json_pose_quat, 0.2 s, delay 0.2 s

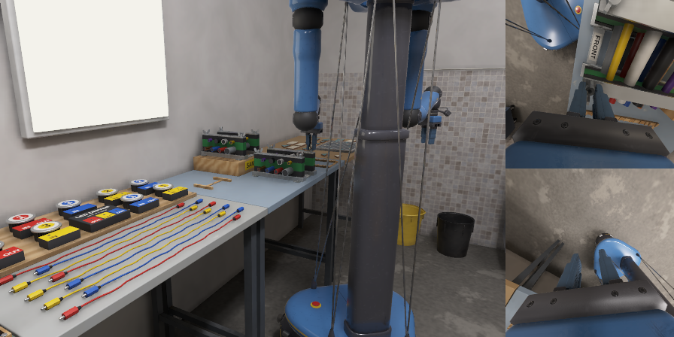R 286 -461 161, 0 0 -100, -98 -17 0, 34. L 373 93 134, 0 0 -100, 61 80 0, 17. Base. Camera -1318 645 456, 96 -15 -23, -16 -99 -1
{"right": {"position": [0.286, -0.461, 0.161], "rotation": [0.000, -0.766, 0.642, -0.001], "gripper": 0.034}, "left": {"position": [0.373, 0.093, 0.134], "rotation": [0.001, 0.320, 0.948, -0.001], "gripper": 0.017}, "base": [0.000, 0.000, 0.000]}

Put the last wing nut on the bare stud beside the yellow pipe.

{"left": {"position": [0.373, 0.093, 0.132], "rotation": [0.001, 0.319, 0.948, 0.000], "gripper": 0.041}}
